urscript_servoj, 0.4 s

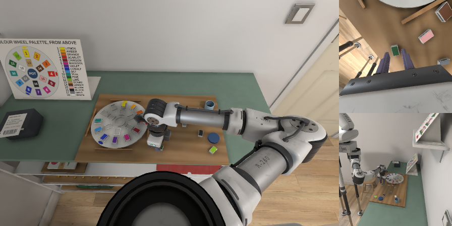R joints 71 85 -106 139 75 -83 2, 547 -4 51, 1 1 -100, 93 -37 0, 33. Torso joints 685. Base. Head -7 53. Camera 244 -9 668, 60 -7 -80, -12 -99 0
servoj([1.2373, 1.4854, -1.8468, 2.4234, 1.3023, -1.4487, 0.0267])
rq_move(179)
set_torso([0.685])
set_base([0.000, 0.000, 0.0000])
set_head([-0.1207, 0.9261])

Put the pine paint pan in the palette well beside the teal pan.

servoj([1.2291, 1.4696, -1.8811, 2.4078, 1.2674, -1.4354, 0.0185])
set_base([0.000, 0.000, -0.0001])
